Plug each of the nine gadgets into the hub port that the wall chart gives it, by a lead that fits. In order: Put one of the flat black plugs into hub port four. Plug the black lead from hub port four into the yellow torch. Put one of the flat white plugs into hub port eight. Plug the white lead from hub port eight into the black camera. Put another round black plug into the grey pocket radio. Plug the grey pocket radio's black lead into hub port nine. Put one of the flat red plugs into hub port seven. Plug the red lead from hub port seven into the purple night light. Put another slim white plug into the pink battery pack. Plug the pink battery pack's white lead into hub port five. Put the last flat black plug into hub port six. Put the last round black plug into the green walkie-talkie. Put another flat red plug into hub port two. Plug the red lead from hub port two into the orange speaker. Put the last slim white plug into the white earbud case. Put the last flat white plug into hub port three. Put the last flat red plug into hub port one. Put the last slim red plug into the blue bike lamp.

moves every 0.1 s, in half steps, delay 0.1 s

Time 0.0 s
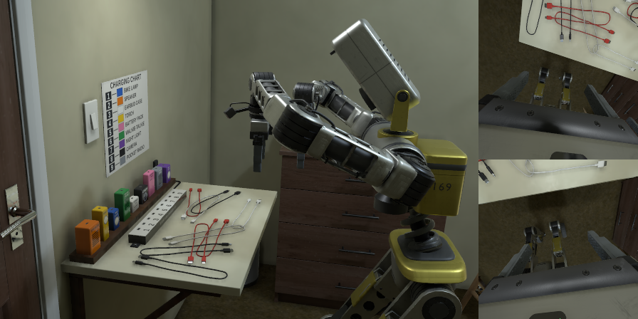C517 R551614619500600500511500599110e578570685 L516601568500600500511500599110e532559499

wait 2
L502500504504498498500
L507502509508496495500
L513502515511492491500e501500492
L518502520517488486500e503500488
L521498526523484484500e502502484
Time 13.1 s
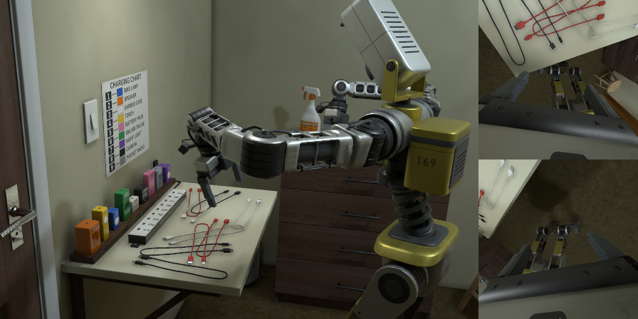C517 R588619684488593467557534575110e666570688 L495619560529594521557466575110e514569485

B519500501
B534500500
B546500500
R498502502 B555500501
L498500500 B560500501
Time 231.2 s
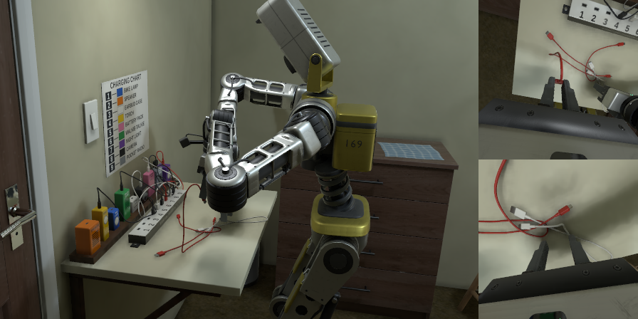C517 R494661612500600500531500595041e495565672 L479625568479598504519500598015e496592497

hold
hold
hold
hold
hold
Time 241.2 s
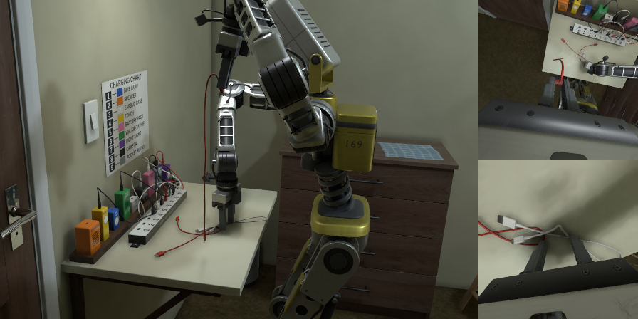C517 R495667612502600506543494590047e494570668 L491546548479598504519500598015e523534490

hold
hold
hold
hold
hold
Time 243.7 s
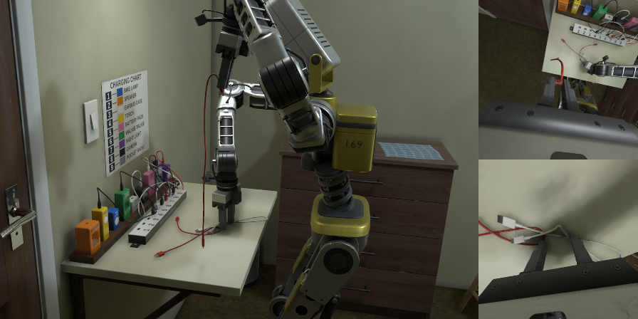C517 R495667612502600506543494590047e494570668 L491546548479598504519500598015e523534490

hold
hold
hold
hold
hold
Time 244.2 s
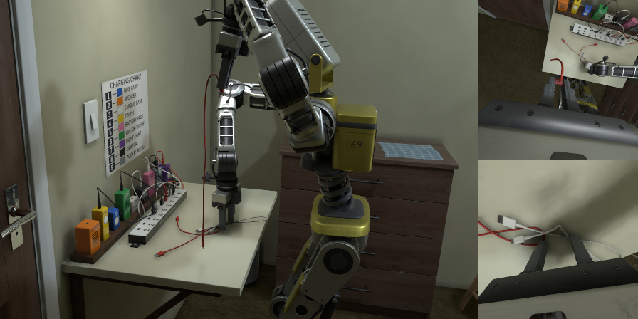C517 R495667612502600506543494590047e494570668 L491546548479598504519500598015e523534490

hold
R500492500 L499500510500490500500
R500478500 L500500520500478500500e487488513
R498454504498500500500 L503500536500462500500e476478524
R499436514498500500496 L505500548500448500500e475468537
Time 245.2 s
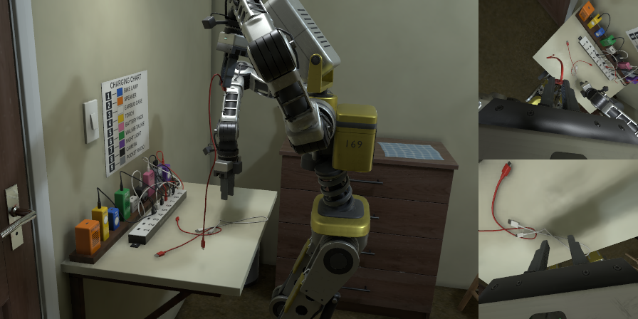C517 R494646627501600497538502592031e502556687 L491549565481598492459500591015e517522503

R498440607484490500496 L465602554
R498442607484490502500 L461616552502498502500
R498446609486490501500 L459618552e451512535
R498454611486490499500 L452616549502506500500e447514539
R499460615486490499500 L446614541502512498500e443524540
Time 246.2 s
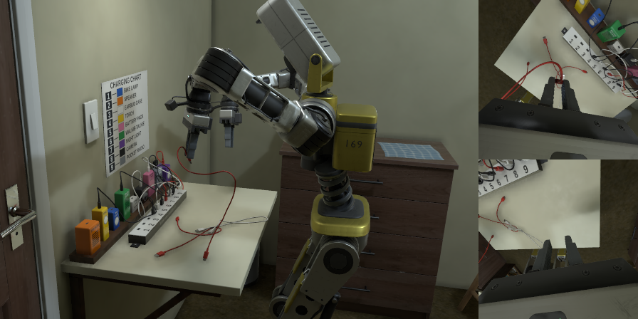C517 R493621686503595468521530593027e557562731 L465605588483598494469500595015e490533522

R497486555494496501500 L422602524502530498500e455556536
R498492526 L424602523502530498500e457562536
R499498510 L424602521502530498500e461566538
L424596521502530498500
L425584519500530498500
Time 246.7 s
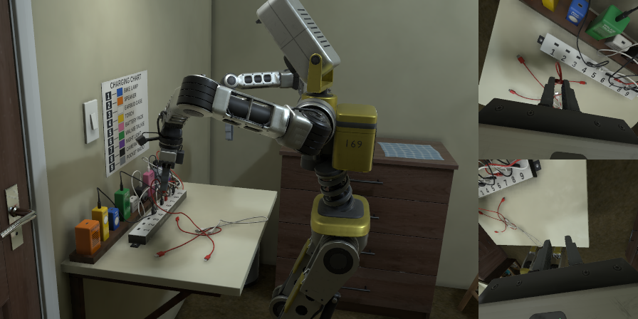C517 R493618696503594465518534592027e562563732 L445633594486599499495500600015e478549532

L431564515500528500500
L439546512502526500500
L454530506502520500500
L470518503500514500500
L486508501
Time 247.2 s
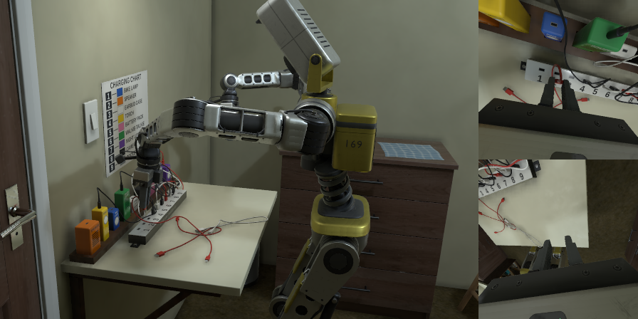C517 R493618696503594465519534592027e561563732 L430647598488599503517499599015e473564540

L496502500
hold
hold
hold
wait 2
L500504498501500506500
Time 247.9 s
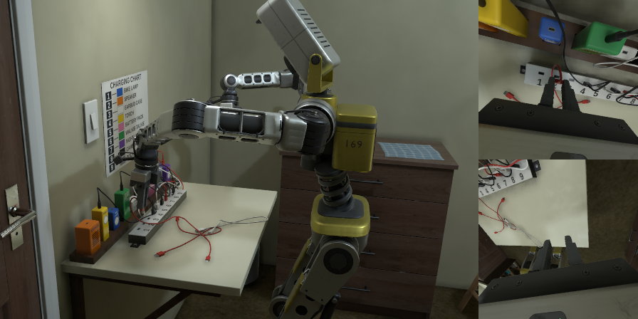C517 R493618696503594465519534592027e561563732 L429647598487599503519500598015e472565541

L500508498501500514500
L502514498505500528500
L506520499506500538500e504498476
L508524497508502541500e503520468
L506524499508502541500e503532468
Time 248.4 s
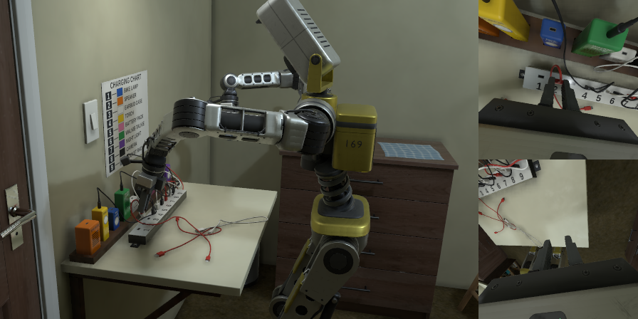C517 R493618696503594465519534592027e561563732 L429650598469595505519501598015e473564537

L504518500507500531500e502524480
L502510502504500522500
hold
L500502500500500504500
hold
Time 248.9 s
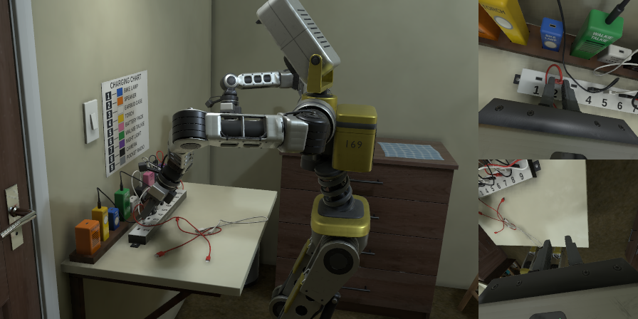C517 R493618696503594465519534592027e561563732 L431654598447585510519501598015e473569533

hold
hold
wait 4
L500502500
L500506498502500500500
L502510500
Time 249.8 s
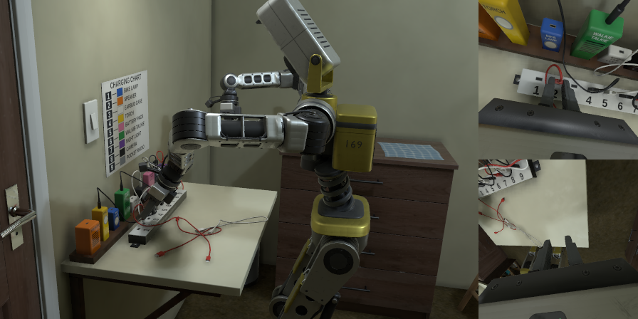C517 R493618696503594465519534592027e561563732 L431654598447584510519501598015e473569533

L502512500
L500516500
L502522500
L502524498
L504528498
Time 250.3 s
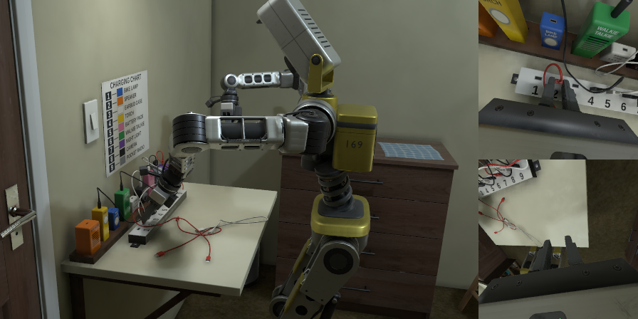C517 R493618696503594465518534592027e561563732 L431657598446584511519500598015e473572533

L506530497
L506524497
L506526497
L506524497
L502512498
L500500498
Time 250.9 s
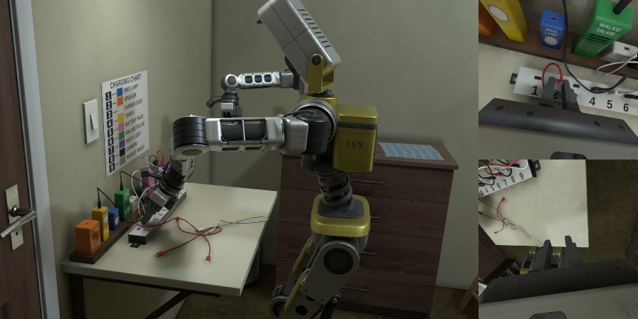C517 R493618696503594465518534592027e561563732 L431658598445583511519500598015e473573533

L500496498
hold
hold
hold
hold
L500496500500500500510
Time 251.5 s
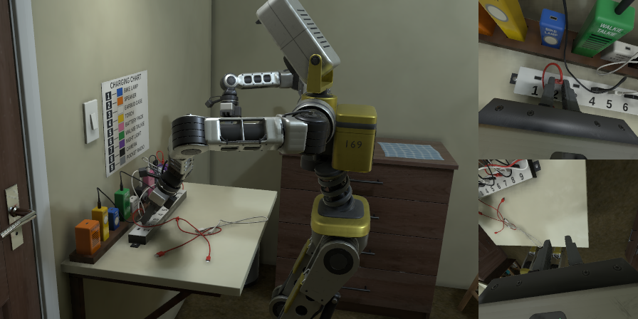C517 R493618696503594465519534592027e561563732 L431658598447584511520500598015e473573533

hold
hold
hold
L502498498e499494506
L508490497
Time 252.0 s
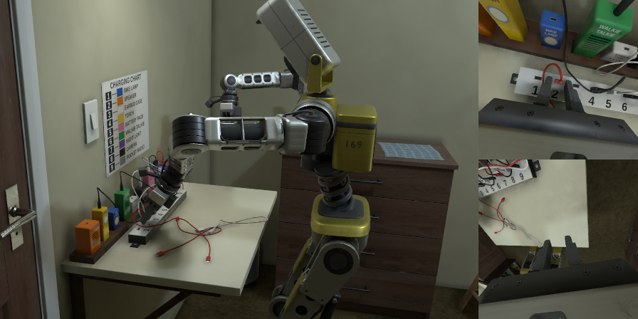C517 R493618696503594465519534592027e561563732 L431658597447584511519500598025e473572532

L516478496
L528466495
L541454492
L555450489498500500500
L561454484494504497500e512458479
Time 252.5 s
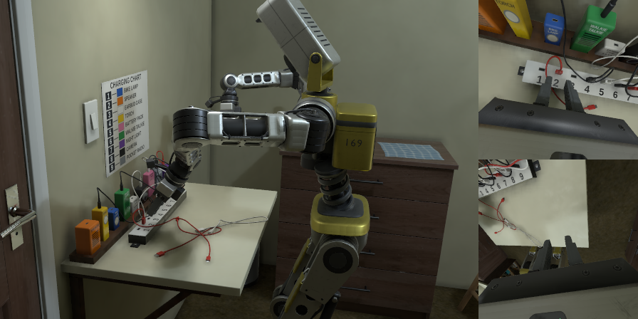C517 R493618696503594465519534592027e561563732 L438649596447584511520500598025e474567529

L562464480487512489500
L558476474476522482500
L549490471468530477500
L545498468463536473500
L543500468461538470500
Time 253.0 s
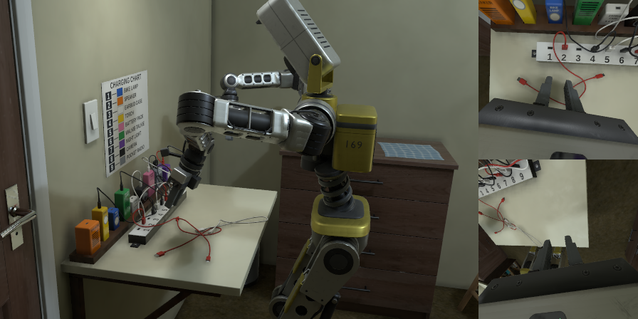C517 R493618696503594465519534592027e561564732 L453642590460592502538514592025e477557525

L543502468461538470500
L543502466461538470500
L543504466459538470500
L541506468459538470500e492488539
L541512470461538472500e487510537
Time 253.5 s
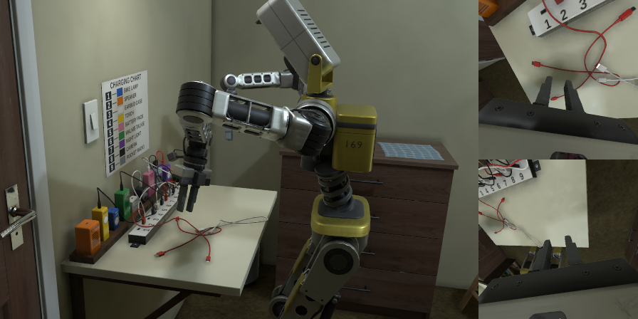C517 R493618696503594465519534592027e561564732 L465643581483596478572527564025e477552530

L539516470461538472500e485528530
L539520470461538470500
L537520470461538472500
L539522470461538472500
L539522470461536472500
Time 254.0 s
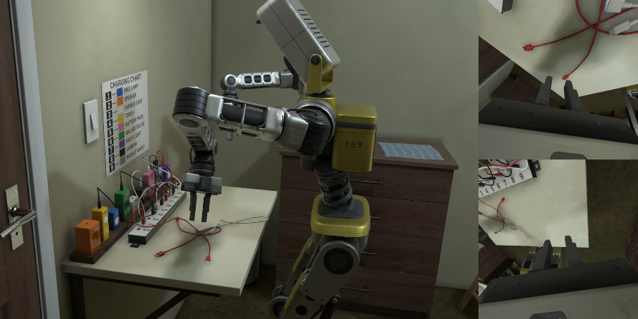C517 R493618696503594465519534592027e561563732 L475647573495585448595521524025e474557541

L537524470463534473500
L534526473467534475500
L526534475474526480500
L516542478485516487500
L506542481493508495500e498546504
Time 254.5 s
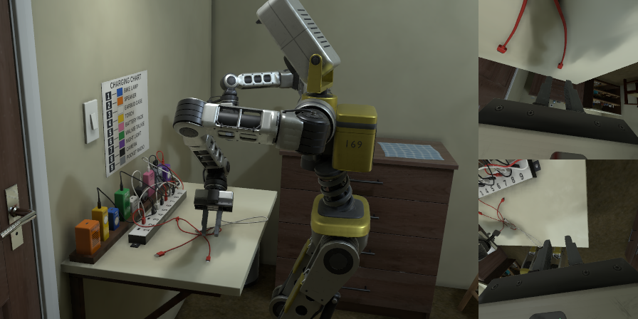C517 R493618696503594465519534592027e561563732 L484655565494568427600501493025e472567555

L501532488e497538490
L501520494500500500500e499524488
Le500510496
L500502500
hold
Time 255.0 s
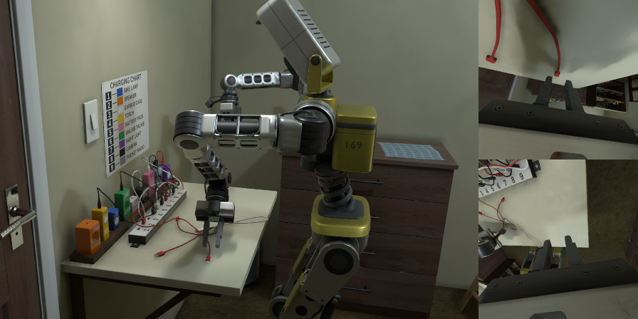C517 R493618696503594465519534592027e561564732 L484661563493567426600500491025e471575554

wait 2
L500502496500498500500
L497506490500498500497
L496512480500496500500
L496516474500496500500e499514470
L496518474500496500500e501522472
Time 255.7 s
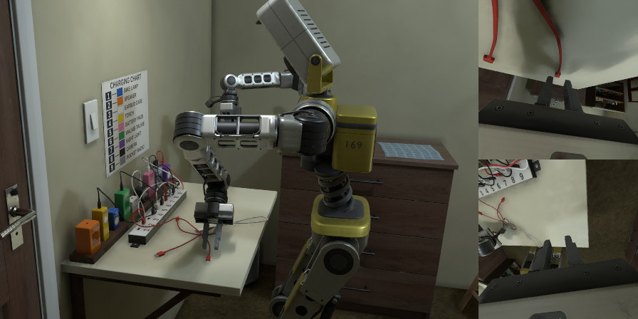C517 R493618696503594465519534592027e561564732 L484662561495567426600500492022e471575552

L496518482
L499514490
L499510494e501516490
L500504498
hold
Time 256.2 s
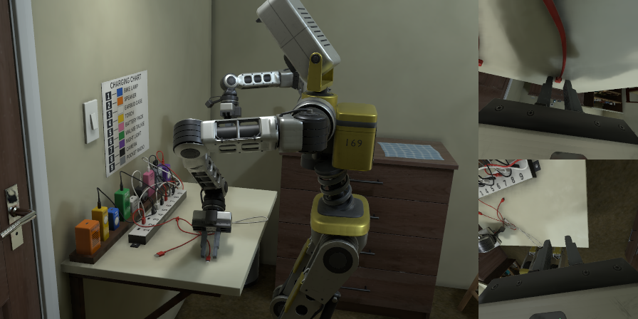C517 R493618696503594465519534592027e561563732 L483666557496567426600500494022e472580547

L500502500500498500478
hold
L500502500500500500500
hold
hold
hold
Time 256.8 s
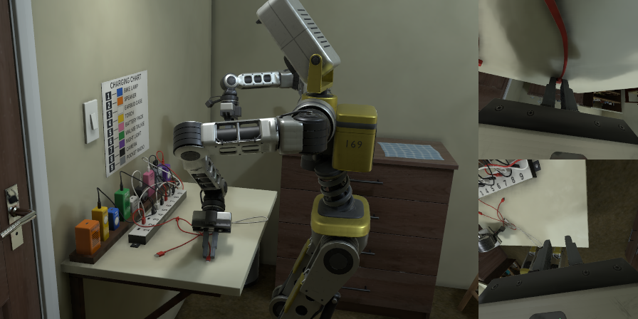C517 R493618696503594465519534592027e561563732 L483666557496567426600500495011e472580547

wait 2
L500492498
L498480498502500502500
L484460500507494505500
L468446501515486513500
L446438499526478522500
L430436499535470527500
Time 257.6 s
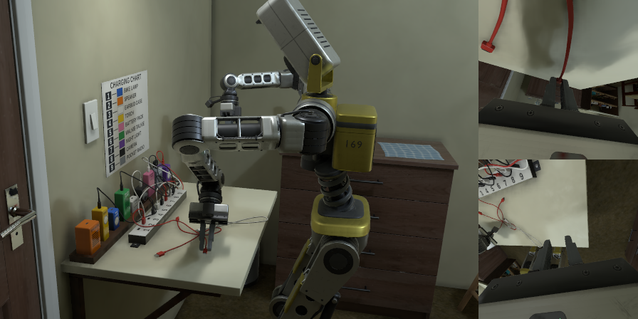C517 R493618696503594465519534592027e561563732 L480659557496571430600505500011e472573541

L418434500541466530500
L413436498541466534500
L409444499541466534500e539464420
L405452499541466534500e538478430
L401462499543466534500e535492440
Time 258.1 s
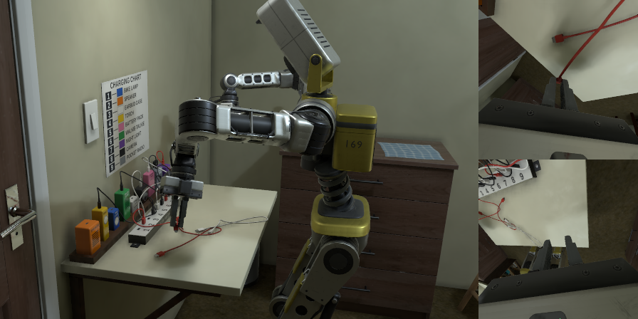C517 R493618696503594465519534592027e561563732 L459642556490590457590526535011e480560518

L397470498543466534500e529502451
L395472498543466534500
L394472500541464534500
L396474500541464534500
L396476500543466534500
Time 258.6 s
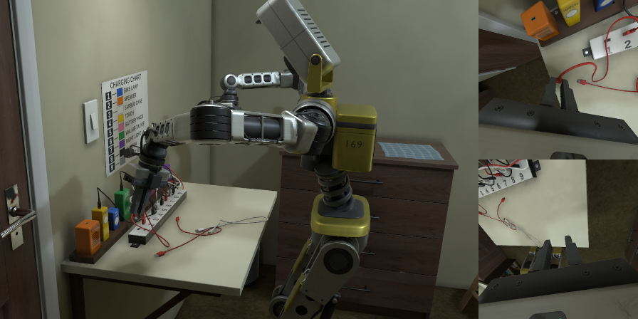C517 R493618696503594465519534592027e561563732 L431633556470595488563529572011e487560506

L402482501544466536500e507516487
L410492503541466534500
L424506507539468532500
L441522510537472529500
L461534510526480522500
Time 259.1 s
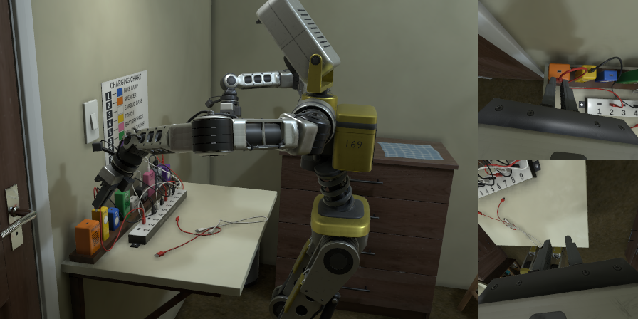C517 R493618696503594465519534592027e561563732 L406630556443581509530511595011e488566503

L479538508515488513500
L493534507
L498524502
L500512500500500500500
hold
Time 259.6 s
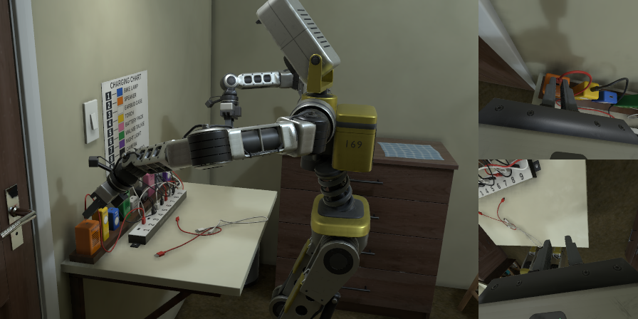C517 R493618696503594465519534592027e561563732 L400637558433573512519501598011e486572504

L502500502
hold
hold
hold
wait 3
L500504500502500500500
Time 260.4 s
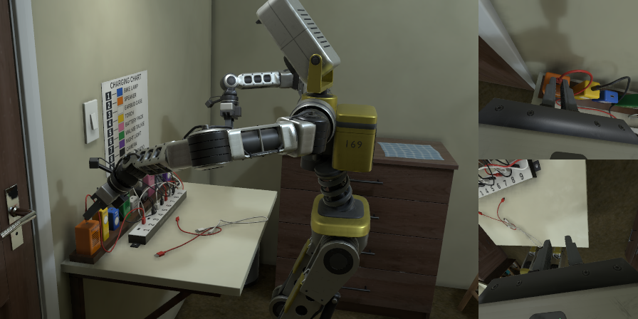C517 R493618696503594465519534592027e561563732 L400638558433573512519501598011e486573504

L500506500504500500500
L500510500
L500512500
L500514500
L502518500
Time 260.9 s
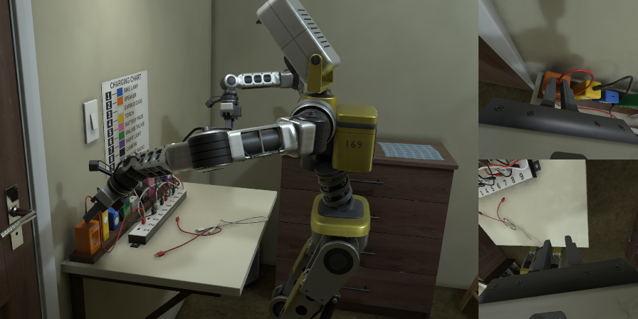C517 R493618696503594465519534592027e561563732 L400639558433573514519499598011e486574504

L504524500
L504530498e495504507
L504532498
L504530498
hold
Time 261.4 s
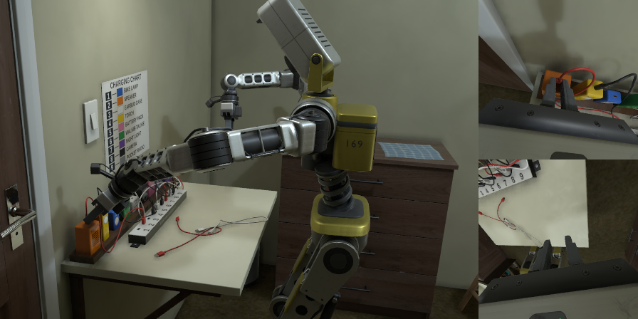C517 R493618696503594465518534592027e561563732 L401641558431571514519499598011e486574504

hold
L502514498
L500504498
L498502500
hold
hold
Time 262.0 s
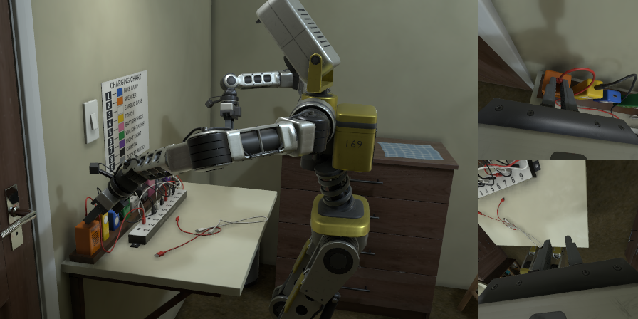C517 R493618696503594465519534592027e561563732 L400641558433573514519499598011e486574505

hold
L500502500500500500510
hold
hold
hold
L502496498
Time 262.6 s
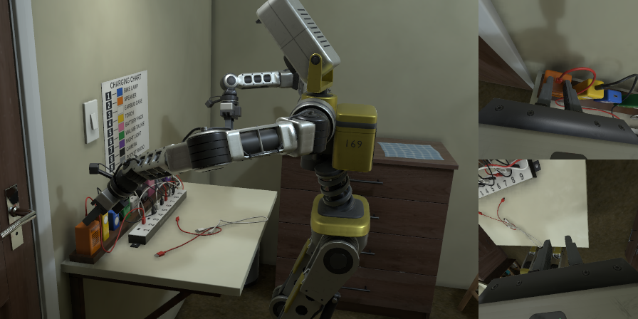C517 R493618696503594465519534592027e561563732 L400641558433573514519499598021e486574505

L508490497
L520478496
L534466495
L547458489
L561452488498500498500
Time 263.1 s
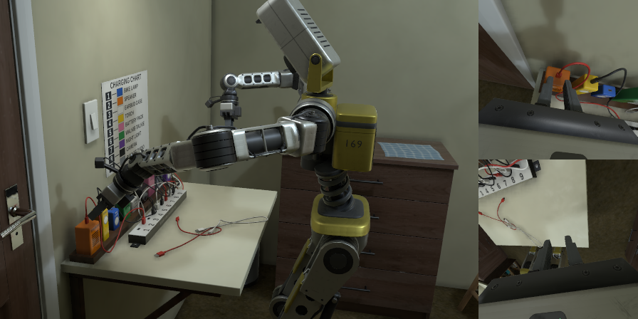C517 R493618696503594465519534592027e561563732 L406636557433573514519499598021e489572501

L568458496494506497500
L571474509485514491500e522476482
L571494525473522487503e500476502
L568512540462532482500e476478526
L567524550458538476500
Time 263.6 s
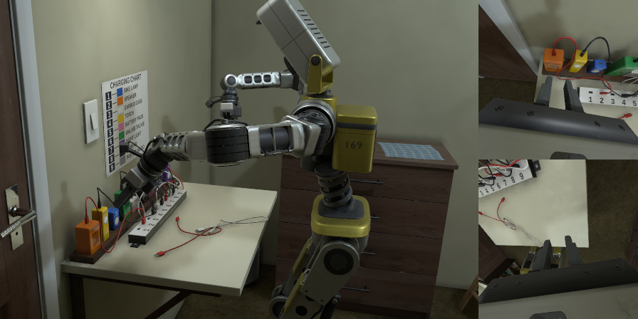C517 R493618696503594465519534592027e561564732 L424629559440579510531511594024e496567494

L567528552455538474500
L567524552456538476500
L567526552456538476500
L565526552456538476503
L565526552456538476500
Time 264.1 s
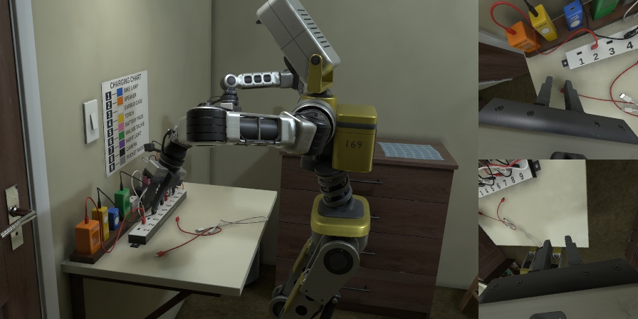C517 R493618696503594465519534592027e561563732 L442636573460591493566534567024e484562509

L567526550456538478500e458488604
L567526550456538478500e464490610
L567524550456538476500
L565526552456538476500
L565526552458538476500
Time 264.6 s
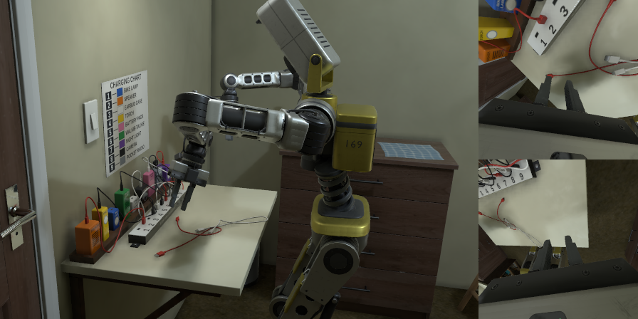C517 R493618696503594465519534592027e561563732 L459642586472590466590537523027e474559537

L567526552458538478500
L567524552456538478500
L567524552456538478500
L563528548458536478500
L556530543462534480500
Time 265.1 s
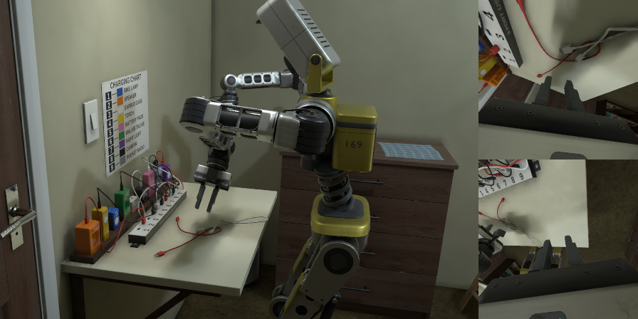C517 R493618696503594465519534592027e561563732 L477649600473577442596516478027e474568570

L543536530470526485500
L525544514481516490500e527538548
L510544501491508495500
L500534496498504498500
L497522494
